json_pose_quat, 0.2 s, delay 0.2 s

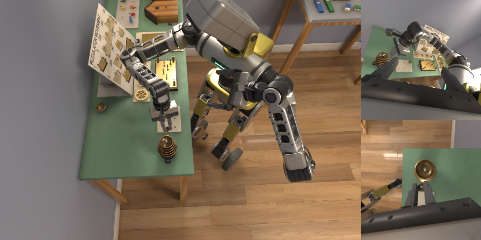R 401 -38 166, 16 30 -94, 88 -48 0, 16. L 249 68 406, 23 -85 -47, -84 -42 34, 110. Base. Camera 689 332 1118, -33 -33 -88, -70 72 -1
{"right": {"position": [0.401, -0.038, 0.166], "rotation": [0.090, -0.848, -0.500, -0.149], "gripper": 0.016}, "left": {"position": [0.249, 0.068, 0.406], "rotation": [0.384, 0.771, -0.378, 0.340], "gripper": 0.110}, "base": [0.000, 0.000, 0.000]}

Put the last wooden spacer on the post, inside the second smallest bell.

{"right": {"position": [0.438, -0.008, 0.174], "rotation": [0.071, -0.891, -0.419, -0.158], "gripper": 0.008}, "left": {"rotation": [0.384, 0.771, -0.378, 0.339]}}
